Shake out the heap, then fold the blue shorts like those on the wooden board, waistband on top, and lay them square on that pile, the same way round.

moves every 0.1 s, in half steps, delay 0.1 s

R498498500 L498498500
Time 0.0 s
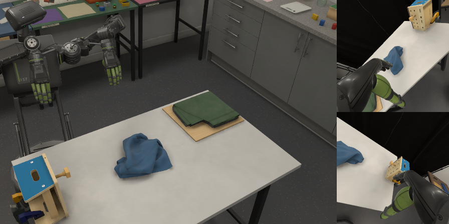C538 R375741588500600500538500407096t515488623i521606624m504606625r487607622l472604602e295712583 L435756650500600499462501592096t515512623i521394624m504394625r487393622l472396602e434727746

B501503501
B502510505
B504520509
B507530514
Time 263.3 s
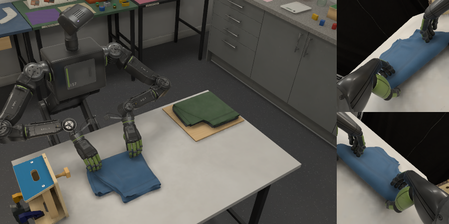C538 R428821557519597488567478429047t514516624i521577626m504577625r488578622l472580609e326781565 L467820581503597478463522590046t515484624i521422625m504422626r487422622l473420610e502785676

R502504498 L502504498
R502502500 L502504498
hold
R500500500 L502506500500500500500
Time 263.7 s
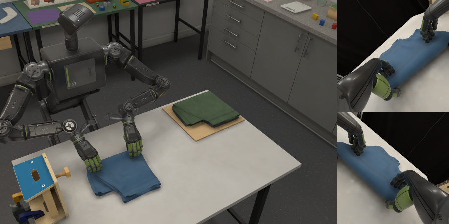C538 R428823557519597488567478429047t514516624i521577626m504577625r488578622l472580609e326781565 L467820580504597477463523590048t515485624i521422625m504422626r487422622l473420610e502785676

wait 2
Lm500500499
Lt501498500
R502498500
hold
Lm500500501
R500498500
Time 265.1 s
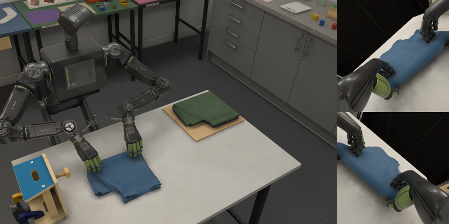C538 R429823556521597486567476430034t516525624i521572625m504575625r488573622l472575609e326782566 L468821580505597475463525590035t515476623i521427625m504425625r487427622l472425610e502786677

R498500502496500496500t501516494i500488497m500491498r500494500l500494500 L500498502494500498500t502479493i499514496m500509498r500505499l500505500
R498500502496500496500t500505500i500492499m500494500r500494500l500493500 L500498502494500498500t501489497i500511498m500508499r500506500l500506500e502498504
R498500502496500496500t500500501i500494499r500495500l500494500 L502498502494500498500t501495499i500509498m500505500r500506500l500506500
R498498502494500496500t499499502r500496500l500496500 L502498502494500498500t500496499i500509498m500504500r500506500l500505500
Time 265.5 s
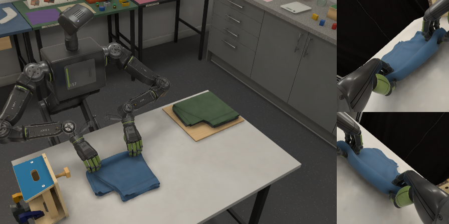C538 R429823556524596483566471430008t517543619i521564624m504565623r488567622l472568609e325783567 L468821579506595471464530588006t517457619i521436624m504435623r487433622l472431610e502786678

R498498500494500494500t499498501i500496499m500498500r500495500l500496500 L500500502494500498500t500498500i500507499r500505500l500505500
R498500500494500494500t499497502i500497500 L500500502494500496500t499501501i500506499
R498500502494500494500t499498501m500499501 L500500502494500496500i500505499m500502500r500503499
R498500502494500494500t499501500i500497500l500499500 L500500502492500496500t500497500i500505499m500502500r500503499l500502500
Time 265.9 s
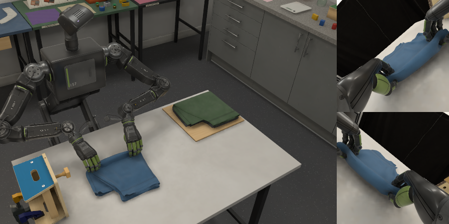C538 R429822555527594479565466432010t516538622i521563624m504563624r488562622l472563609e323784568 L468820579508594466465534587007t517460621i521438625m504437624r487438622l472438610e502787680

R498500502494500494500t500506498i500495499m500497500r500498500l500498500 L500500504490500496500t500496499i500505499m500502500
R498500504492500494500t500508497i500494498 L500500504490500496500t500493498i499507499m500503500r500502500
R496500502492502492500t501510497i500492498m500496499r500497500l500498500 L500500504490500496500t500490496i499509497m500504499r500503500l500501500
R496500502490502490500t501512496i500491498m500496499e490506508 L500500504488500496500t501487496i499510497m500505499l500501500
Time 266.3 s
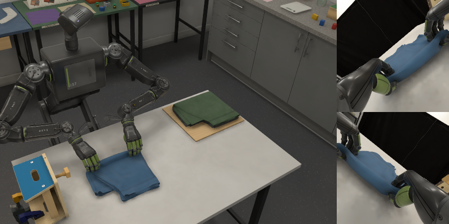C538 R428822556532591474563459434008t516539622i521561624m504562625r488560622l472561609e321786569 L468821579511591460466541584007t517461622i521439625m504439624r487440622l472440610e501789682

R496500502488500488500t501517493i499488496m500495498 L500500504486500494500t501487495l500502500
R496500504488500488500t501518493i499487496m500494498r500498499l500499500 L498500506486500494500t501486494i500511496m500505498
R494500504488500488500t501517493r500497499l500498500 L498500506486500494500t501487495i500512496r501503499l500502500
R494500504488500488500t501515494i500488496 L498500506484500495500t500489496i500511497
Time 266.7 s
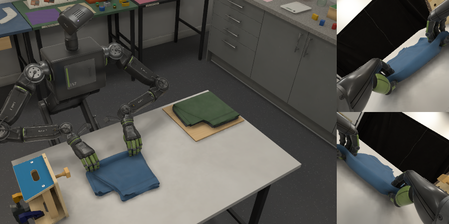C538 R428823556539586466559449437005t516541622i521561625m504560624r487559622l472560609e319788572 L468821580514586451467551580005t517459622i521439625m504440625r487442622l472441610e500792686

R496500502492500492500t501513494i500489496l500498500 L498500504490500496500t500490496i499510497m501504499
Rt500511496i499490497m500495499r500497500 Lt500491497
Rt500509497i499491497m500496499 Lt500492497i499509497
Rt500511496i499490497 Lt500490497i500510497m500505499
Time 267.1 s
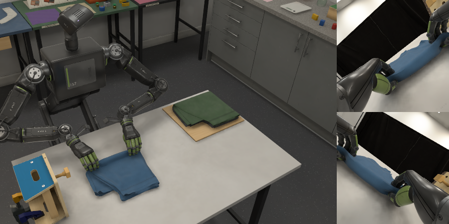C538 R428823556544581462556442441005t517540622i521561625m504560625r487557622l472557609e317790574 L468821580516582445469557576005t517460622i521439625m504440625r488443622l472443610e498794688

Rt502522491i499484495m501493497 Lt501480491i499515494m500507497r500502500
Rt502524489i499483494m501492497 Lt502477490i499517494m500508497l501501500
Rr500497499l500499500 Lt502477489r500503500
Rt502524488i500482493m500491496l500498500
Lt502477489i499519493m501509496r500503499l500501500
Ri499482493r501497499 Lr500503499
Ll500501500
Lm500509496
R500496500r500497499 L502498502
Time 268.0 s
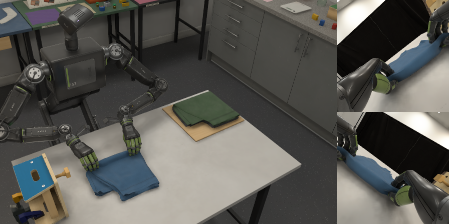C538 R428823556544581462556442441004t517541622i521560626m503559625r487556622l472555609e317790574 L468821580516582445469557576003t517458622i520439626m505441625r487445622l473444610e498794688

R500488500500500502500 L502488500
R500478498502500502500 L502478498502500500500l500501500
R502472496502500502500 L502474498504500500500r500503499
R502470496502502504500 L502470496e512482486
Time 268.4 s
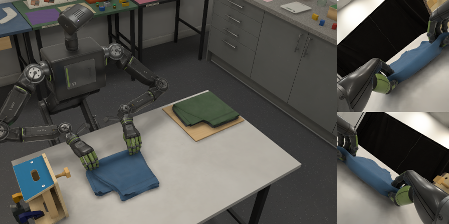C538 R428820556543582463557443440004t517541622i521560626m503559625r487556622l472555609e317789573 L469818580516583446469556577003t517458622i520439626m504442625r487445622l473445610e499793687

R504466494504502504500 L502468496502498502500
R506464494504500502500 L504466496504498502500
R506464492502500502500 L506464494
R506462492502500502500e507476484 L506462492502500500500i500519493
